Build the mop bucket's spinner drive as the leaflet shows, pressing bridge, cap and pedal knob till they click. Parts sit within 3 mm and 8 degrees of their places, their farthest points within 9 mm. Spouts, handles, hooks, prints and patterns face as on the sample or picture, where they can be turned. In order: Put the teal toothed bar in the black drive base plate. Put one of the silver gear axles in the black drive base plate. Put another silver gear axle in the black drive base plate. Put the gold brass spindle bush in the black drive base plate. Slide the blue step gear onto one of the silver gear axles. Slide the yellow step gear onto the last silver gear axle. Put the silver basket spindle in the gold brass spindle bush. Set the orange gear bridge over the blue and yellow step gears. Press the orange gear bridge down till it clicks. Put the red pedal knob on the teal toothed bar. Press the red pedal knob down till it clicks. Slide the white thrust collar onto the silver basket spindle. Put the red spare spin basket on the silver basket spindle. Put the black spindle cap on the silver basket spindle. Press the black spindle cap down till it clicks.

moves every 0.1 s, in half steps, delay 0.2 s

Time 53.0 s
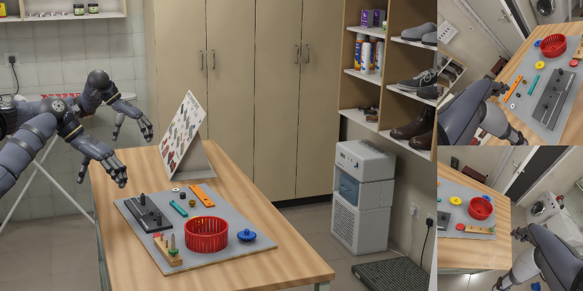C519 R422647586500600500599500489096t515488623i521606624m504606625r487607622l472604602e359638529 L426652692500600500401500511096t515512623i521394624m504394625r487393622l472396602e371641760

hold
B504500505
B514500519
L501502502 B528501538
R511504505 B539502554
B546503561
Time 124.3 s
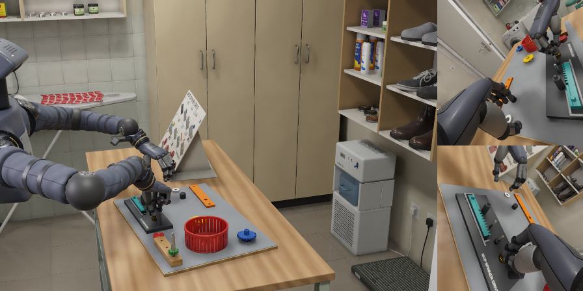C519 R447702651502600501549498587000t515542624i523549625m507548624r490540561l479540555e420640552 L446695707521597485420526554045t515483624i521423626m504423625r488422622l473420609e357660780

R500540496r500501497l500501498
R500526496l500501498
R500510496
R500492498r499501498l500501499
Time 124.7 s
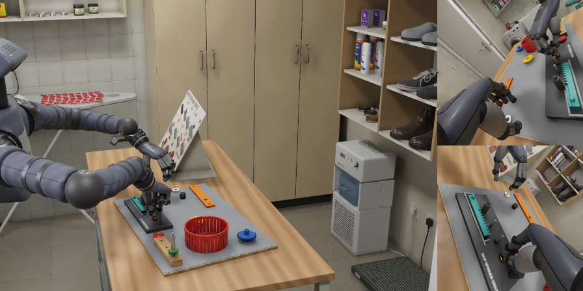C519 R447702651502600501549498587000t515543624i523549625m507549624r490541558l479541553e420639552 L446695707521597485420526554045t515483624i521423626m504423625r488422622l473420609e357660780

R498478498l500501499
R498476498
Rr500502499
hold
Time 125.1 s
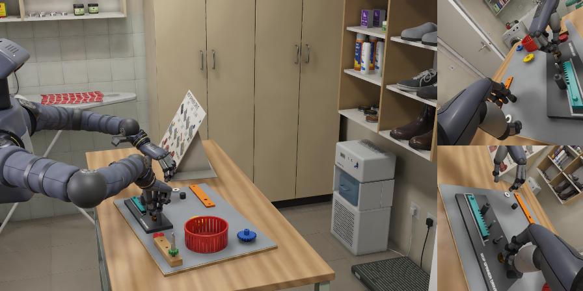C519 R447699651500600500549500587000t515542624i523549625m507549624r490542556l478542551e420637552 L447695707521597485420526554045t515483624i521423626m504423625r488422622l473420609e357660780

Rr500501500
hold
hold
R500484500t500505498i500498499m499498499r500501498l500500499
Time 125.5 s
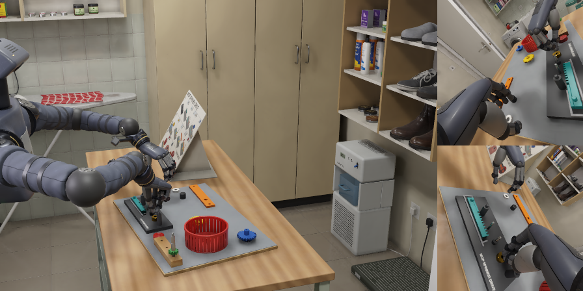C519 R447699651500600500549500587000t515542624i523549625m507549624r490543556l478542551e419637552 L447695707521597485420526554045t515483624i521423626m504423625r488422622l473420609e357660780

R504468498500502500500t500502499i500499500m499499500r500500501l500499500
R521456492500504500500i500499500m499500500r500499502l501499502
R539454483500508500500t501502499r500499502l500499501
R566468473500514500500t500498499i500503500m500505500r500500503l501500501
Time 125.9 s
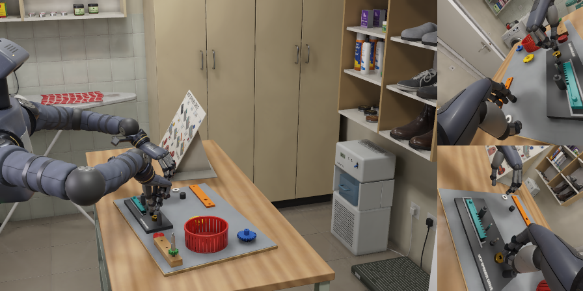C519 R449693650500600500550500587000t515541624i524550626m506549625r490543556l478541551e419635551 L447695707521597485420526554045t515483624i521423626m504423625r488422622l473420609e357660780

R585488466500518500500t500489500i501512501m501514501r500500504l501498505e500492500
R593498461500520500500t500484501i501517501m501518501r500498507l501499504e504494506
R593500461500520500500t500486501i500516500m500515501r500498506
R593500461500518500500m500508500l500500502
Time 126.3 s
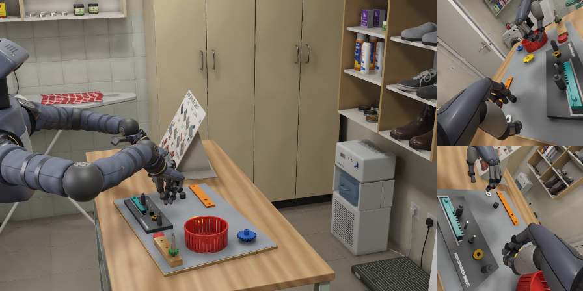C519 R464688644500600500559500581006t515536624i524557626m506558625r490542560l479540554e419632551 L447695707521597485420526554045t515483624i521423626m504423625r488422622l473420609e357659780

R593498461500518498500i499504499r500500502
R593500461500520498500l500500502
R593500463500520500500r500500501l500500502
R593498463500520500500e518500533 Le500500502
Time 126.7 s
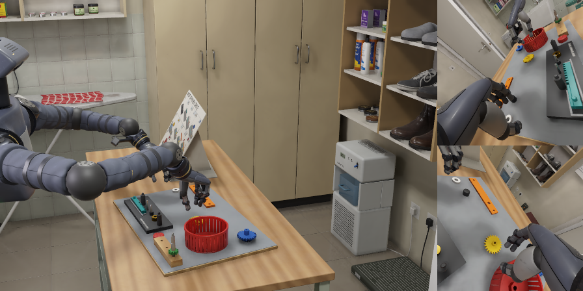C519 R484688636500600500570500572029t515525624i524569625m506569625r490541565l478540557e421634554 L447695707521597485420526554045t515483624i521423626m504423625r488422622l473420609e357659780

R593498463500520498500e519500538
R593498461498520498500e523506546
R591502461498520498500e522508552
R575516468500516498500
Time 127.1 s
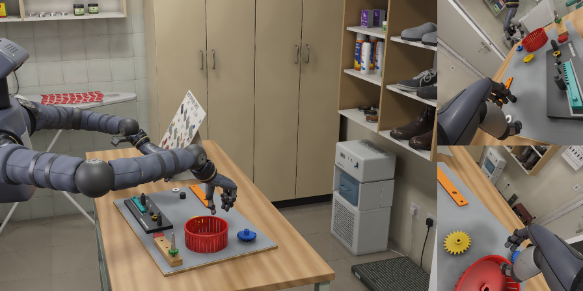C519 R507688626500600500581500559030t515524624i524569625m506569625r490541566l478540559e425635563 L447695707521597485420526554045t515483624i521423626m504423625r488422622l473420609e357659780

R556532478500512498500
R531538488
R510534495
R500520498
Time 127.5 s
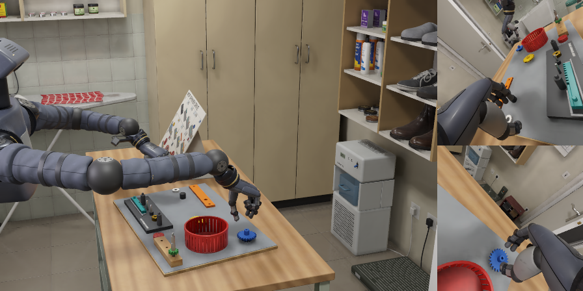C519 R519693621500600500586500551030t515524624i524569625m506569625r490541566l478540559e429639572 L447695707521597485420526554045t515483624i521423626m504423625r488422622l473420609e357659780

hold
R500500500
hold
hold
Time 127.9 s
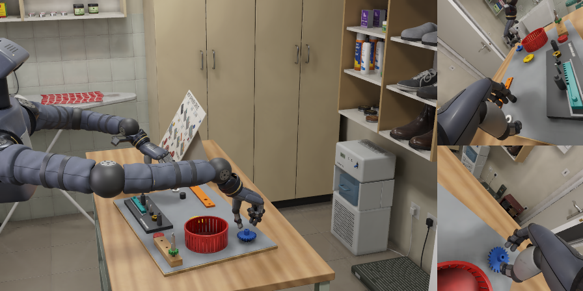C519 R520697621501600500586499551030t515524624i524569625m506569625r490541566l478540559e429640572 L447695707521597485420526554045t515483624i521423626m504423625r488422622l473420609e357659780

hold
R500512502
R500524502
R500530500500502502500
R500528500
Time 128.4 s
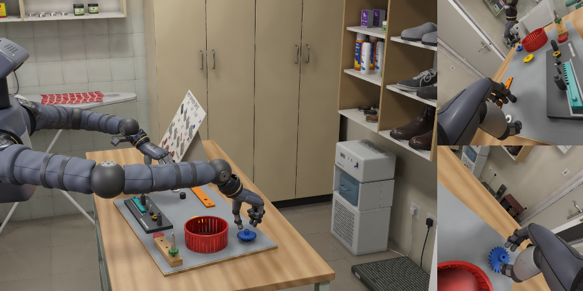C519 R520699621501600500586499551030t515524624i524569625m506569625r490541566l478540559e429642573 L447695707521597485420526554045t515483624i521423626m504423625r488422622l473420609e357659780

R500516500500500500500
R500504500
hold
Rt500504500i500496500m500495500
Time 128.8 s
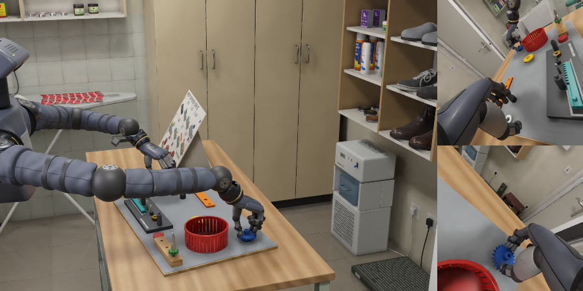C519 R520703621500600500586500551030t515524624i524569625m506569625r490541566l478540559e429644574 L447695707521597485420526554045t515483624i521423626m504423625r488422622l473420609e357659780

Rt500505500
Rt500505500i500495500m500495500
Rt500504500i500495500m500494500
Rt500504500i500495500m500495500
Rt500504500i500495500m500494500
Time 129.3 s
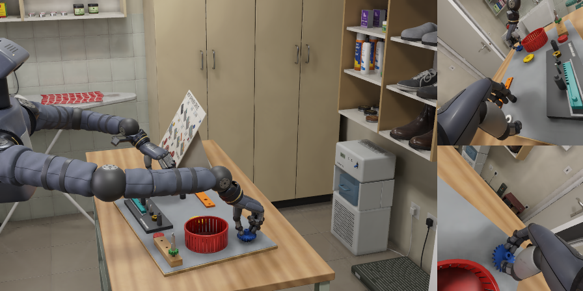C519 R520703621500600500586500551020t515529624i524565625m506564626r490541566l478540559e429644574 L447695707521597485420526554045t515483624i521423626m504423625r488422622l473420609e357659780

Rt500504500i500495500m500494500
Rt500504500i500495500m500494500
Rt499500500i500495500m500499500
Rm500500499
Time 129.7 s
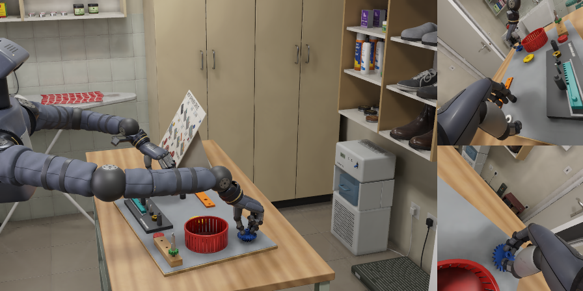C519 R520703621500600500586500551010t516533625i524559626m506557626r490541566l478540559e429644574 L447695707521597485420526554045t515483624i521423626m504423625r488422622l473420609e357659780

Rt500507498i499498499m500496498r500500499
Rt501513496i499497498m500493497r500500497l501500498
Rt502513496
Rr500500497l501501497
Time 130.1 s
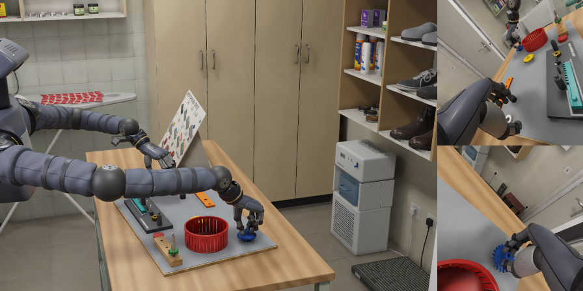C519 R520703621500600500586500551008t515533625i524556626m506556626r490541566l478540559e429644574 L447695707521597485420526554045t515483624i521423626m504423625r488422622l473420609e357659780

Ri499495498r500500497
Rt500510497r500500497l500500498
Rr500500497l500500498
R500496500
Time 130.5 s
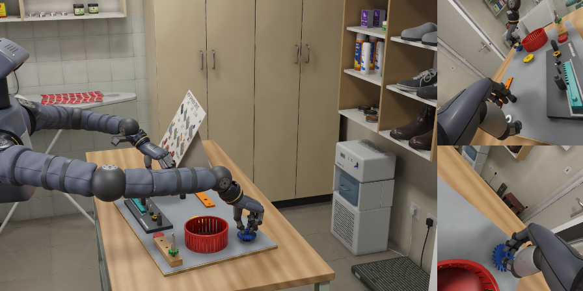C519 R520703621500600500586500551007t516534624i524557625m507556626r490541562l479540556e429644574 L447695707521597485420526554045t515483624i521423626m504423625r488422622l473420609e357659780

R500480500r500501497l500501498
R498460500
R494442502e497464486
R487434507t499510497r499501498l500501498
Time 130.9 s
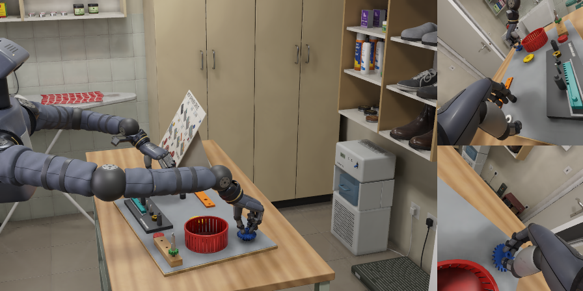C519 R520700621500600500586500551007t516534624i524557625m507556626r490541559l479541553e429642573 L447695707521597485420526554045t515483624i521423626m504423625r488422622l473420609e357659780

R473434516
R456444525
R435462537
R416482552t500513496m499493497r500501499
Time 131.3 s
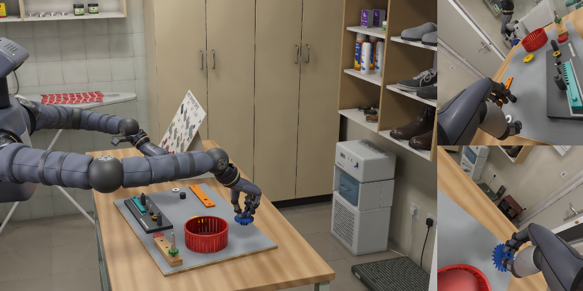C519 R516687624501600500586500551007t516534624i524556625m507556626r490542556l478542551e427634567 L447695707521597485420526554045t515483624i521423626m504423625r488422622l473420609e357659780

R405496557t500514496i499494498m499492497e486472471
R403502559t500515495e490478479
R403504559e493486489 Le498506498
R405506559500500500500m499492496
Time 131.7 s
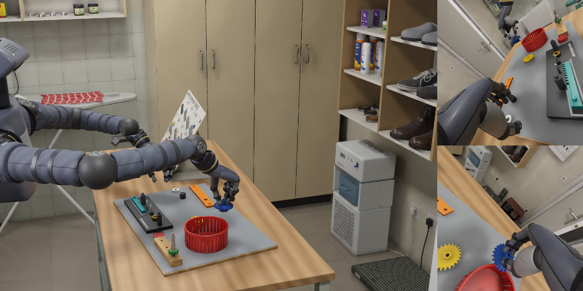C519 R498683634501600500586499551006t516535624i524556625m506556626r490543556l478542551e424628561 L447695707521597485420526554045t515483624i521423626m504423625r488422622l473420609e357659780

R405508559
R403506559
R403504559
R403504559e512490531
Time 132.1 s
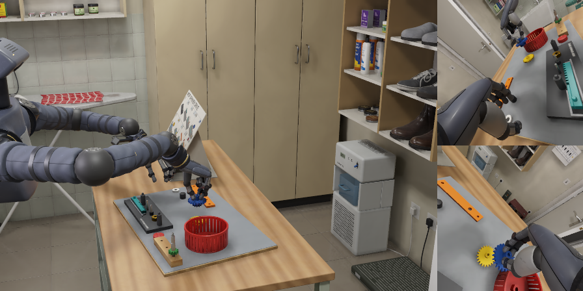C519 R477685647501600500586499551006t516535624i524556625m506556626r490543556l478542551e424627561 L447695707521597485420526554045t515483624i521423626m504423625r488422622l473420609e357660780

R403506559498500500500
R405506557
R407506557
R414508554
